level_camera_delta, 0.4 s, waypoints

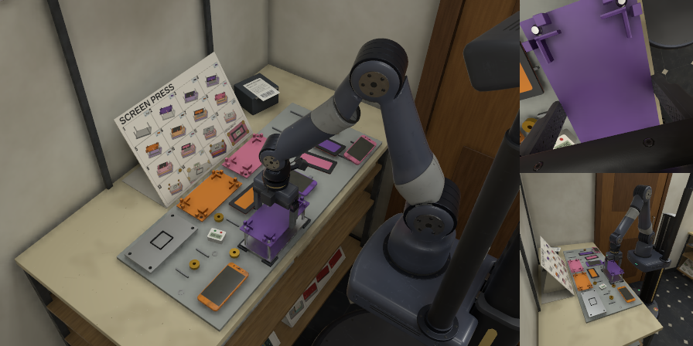R 35 1055 901, 0 100 0, 80 0 -60, 99. Base. Camera 1153, 0 71 71, 100 1 0

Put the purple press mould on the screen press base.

R500515500501499499492 B500500500
